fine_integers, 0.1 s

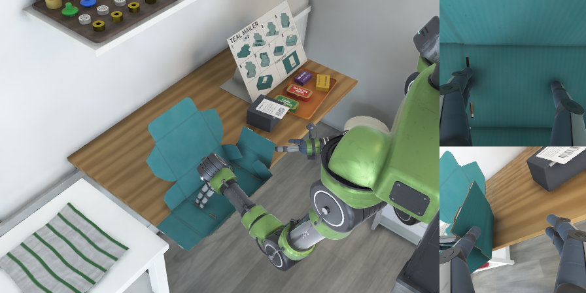R 509 -243 959, 88 16 -45, -7 -89 -45, 111, tips 0 -65 146, 12 64 147, -12 64 147. L 594 40 897, 25 0 -97, -8 -100 -2, 126, tips 0 76 145, 12 -73 147, -12 -75 146. Base. Camera -121 861 2221, 45 -54 -71, -76 -65 0
50855,-24279,95906,-23717,4223,-13864,11123,0,-6456,14565,1152,6388,14692,-1151,6366,14679,59448,4021,89746,-31027,1267,-3929,12610,0,7572,14527,1152,-7300,14654,-1151,-7523,14601,0,0,0

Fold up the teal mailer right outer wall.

51477,-19299,96935,-22807,3901,-11887,11204,0,-6552,14539,1151,6373,14709,-1151,6440,14696,59319,4122,88859,-30960,1248,-3843,12610,0,7401,14583,1152,-7254,14730,-1151,-7243,14685,-5,1,1
